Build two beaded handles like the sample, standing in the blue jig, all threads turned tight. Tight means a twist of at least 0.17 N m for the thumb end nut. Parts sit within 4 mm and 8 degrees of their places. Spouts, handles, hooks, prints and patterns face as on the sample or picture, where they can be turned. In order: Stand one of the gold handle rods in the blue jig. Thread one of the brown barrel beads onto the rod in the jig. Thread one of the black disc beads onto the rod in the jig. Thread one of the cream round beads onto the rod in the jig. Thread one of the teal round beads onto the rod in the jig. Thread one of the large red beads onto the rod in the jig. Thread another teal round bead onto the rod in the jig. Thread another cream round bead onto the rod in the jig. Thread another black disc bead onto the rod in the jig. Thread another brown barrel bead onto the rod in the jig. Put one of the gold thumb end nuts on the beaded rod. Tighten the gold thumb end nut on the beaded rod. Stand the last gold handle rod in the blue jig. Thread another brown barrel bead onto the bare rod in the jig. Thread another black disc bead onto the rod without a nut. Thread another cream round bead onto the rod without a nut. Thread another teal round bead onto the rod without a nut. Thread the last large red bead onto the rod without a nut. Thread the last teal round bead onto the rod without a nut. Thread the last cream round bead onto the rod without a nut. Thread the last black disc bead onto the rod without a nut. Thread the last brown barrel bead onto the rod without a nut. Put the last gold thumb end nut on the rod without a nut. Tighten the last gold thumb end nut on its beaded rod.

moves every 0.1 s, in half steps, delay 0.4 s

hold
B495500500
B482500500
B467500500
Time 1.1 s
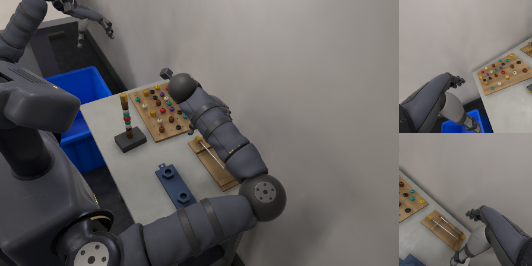C547 R514663409500600500579500561096t515488623i521606624m504606625r487607622l472604602e537630327 L417645489500600500421500439096t515512623i521394624m504394625r487393622l472396602e346653455

B458500500
B459500500
B469500500
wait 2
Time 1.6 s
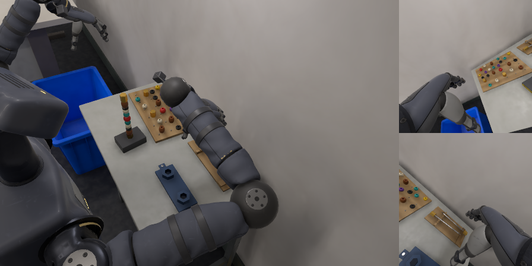C547 R505663402500600500579500561096t515488623i521606624m504606625r487607622l472604602e528630319 L408645482500600500421500439096t515512623i521394624m504394625r487393622l472396602e336653448

hold
hold
hold
hold
hold
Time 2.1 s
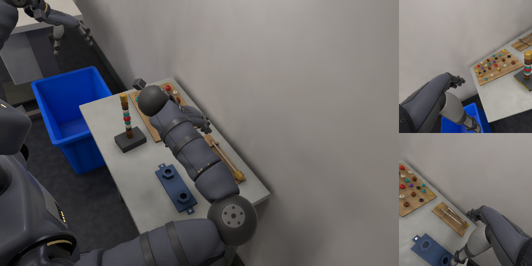C547 R498664398500600500579500561096t515488623i521606624m504606625r487607622l472604602e521630314 L401645477500600500421500439096t515512623i521394624m504394625r487393622l472396602e330653443

hold
hold
hold
hold
Ri499500500m500493500r500499500
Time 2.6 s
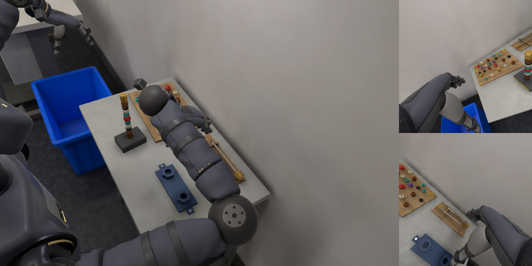C547 R498663397500600500579500561096t515488623i521606624m504606625r487607622l472604602e521630314 L401645477500600500421500439096t515512623i521394624m504394625r487393622l472396602e330653443

Ri497500500m500467494r500480501l501492504
Ri495500500m501445473r501448487l503463506
Ri495500500m502450457r502438457l507439486
Rm502473461r502460447l506448460
Rr502487462l504475456
